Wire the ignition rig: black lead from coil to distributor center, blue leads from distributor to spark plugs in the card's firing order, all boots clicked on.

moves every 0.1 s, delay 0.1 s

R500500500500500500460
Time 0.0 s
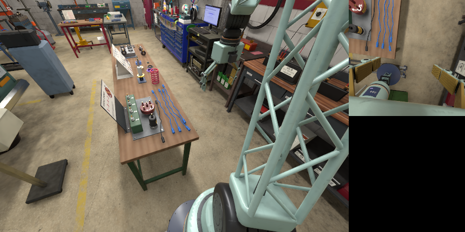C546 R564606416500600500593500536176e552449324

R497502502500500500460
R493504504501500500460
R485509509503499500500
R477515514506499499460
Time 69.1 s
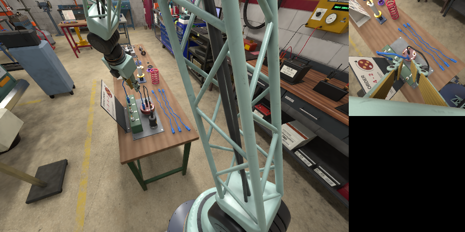C546 R439607423501590543588520456030e493455319

R530485543504493505500
R527502550504493504500
R521516553504493502500
R518524552505493501500
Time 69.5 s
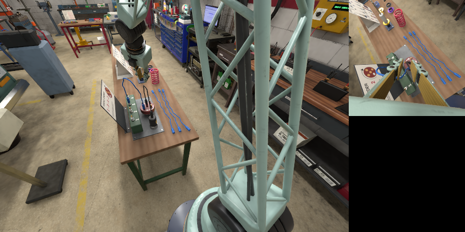C546 R450602438490588546589528465030e506452321

R516529550506492501500
R515532549507492501500
R514533549507492500500
R511535548508492499500
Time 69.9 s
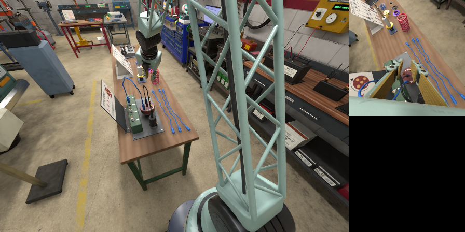C546 R457614460483585550592532478030e508460338

R511536548508491499500
R511537548509491498500
R512535549509491498500
R512535549510492498500
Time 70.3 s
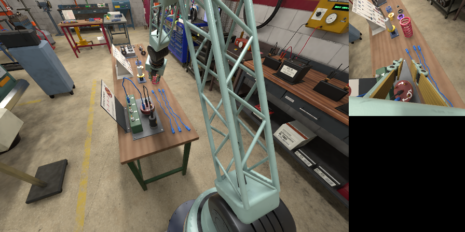C546 R461629479479580556595530493030e507472356

R511536548511492497500
R511538547511492496500
R510540545512492495500
R509541545513493495500
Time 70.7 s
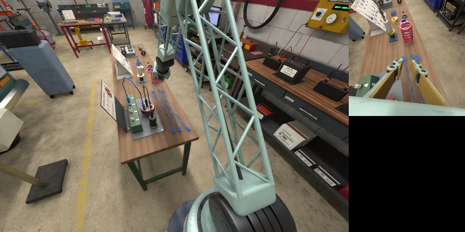C546 R466642496476575562596526506030e508487374

R508541543513494494500
R508542542513494493500
R508545540514494492500
R506546535513495492500
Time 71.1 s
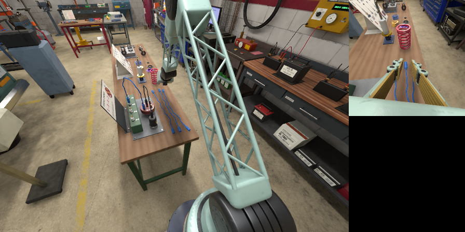C546 R470660516476565572597514520030e509505389

R504544526511496493500
R502538516509497494500
R500529507
R499519501
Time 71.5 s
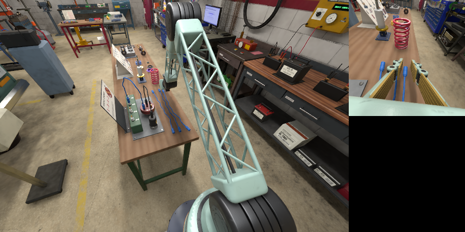C546 R473676526477558578596501527030e508524401

R498508499501500500500
hold
hold
hold
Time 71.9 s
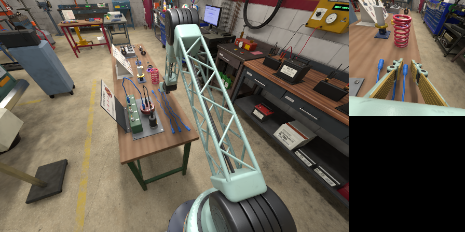C546 R473680527477557579596501527030e507529403

hold
R499504499500499499500
R499508499
R499515499
R499517499
